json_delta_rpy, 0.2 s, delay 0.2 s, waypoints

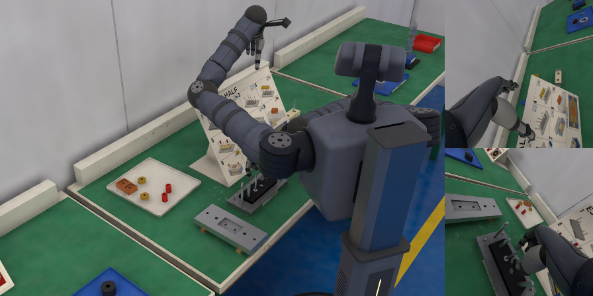R 289 192 87, 4 10 -99, 37 92 11, 10, tips 14 29 124, 15 65 125, 7 44 72, -10 41 65, -22 39 59. L 609 79 352, 0 0 -100, -95 32 0, 96, tips 15 12 123, 21 -106 124, 4 -106 125, -13 -107 122, -28 -104 102. Base. Camera -942 709 1115, 78 -25 -57, -31 -95 0

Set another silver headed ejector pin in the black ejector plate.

{"right": {"position": {"x": 0.1, "y": 0.8, "z": -0.3}, "rotation": {"roll": -0.7, "pitch": 0.1, "yaw": 0.0}, "thumb": {"thumb_x": 0.0, "thumb_y": -0.1, "thumb_z": 0.0}, "index": {"index_x": -0.7, "index_y": 0.6, "index_z": -0.2}, "middle": {"middle_x": -1.0, "middle_y": 0.0, "middle_z": 2.3}, "ring": {"ring_x": 0.3, "ring_y": -1.0, "ring_z": 0.6}, "little": {"little_x": 0.4, "little_y": -0.1, "little_z": -0.5}}, "left": {"position": {"x": -0.8, "y": -0.6, "z": -0.3}}}
